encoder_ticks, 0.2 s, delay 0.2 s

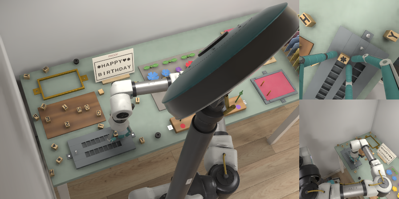R joints 96 22 -96 105 -94 84 77, 440 38 27, 5 1 -100, -99 -11 -5, 30, tips 0 -38 200, 11 6 199, -11 6 199. Torso joints 290. Base. Camera -229 280 1572, 45 -24 -86, -29 -95 11
3135,2298,956,3244,980,3001,2928,30,0,-38,200,11,6,199,-11,6,199,290,0,0,2048

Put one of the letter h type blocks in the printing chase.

3165,2300,984,3194,1025,3035,2939,30,0,-38,200,11,6,199,-11,6,199,290,0,0,2048
